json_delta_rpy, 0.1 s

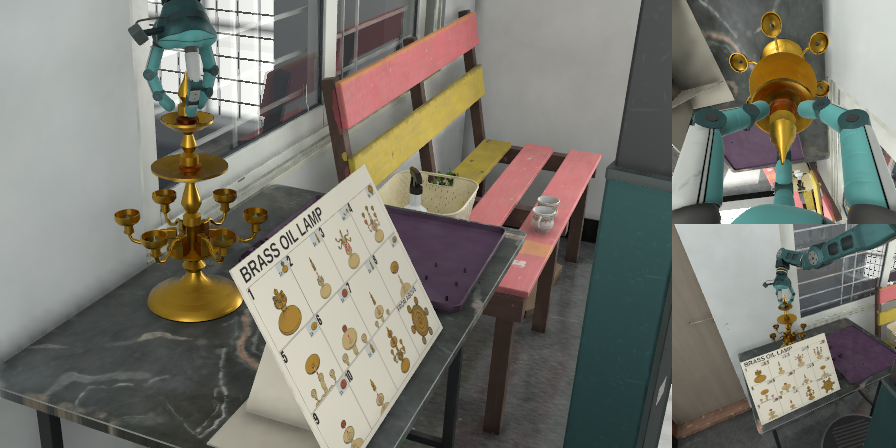R 554 271 350, 1 0 -100, 84 -55 1, 37, tips 0 -27 152, 23 13 152, -23 13 152. Base. Camera -355 1245 718, 49 -77 -40, -84 -55 3

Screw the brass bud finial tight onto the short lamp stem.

{"arm": {"rotation": {"roll": 0.2, "pitch": -0.1, "yaw": 0.4}}}
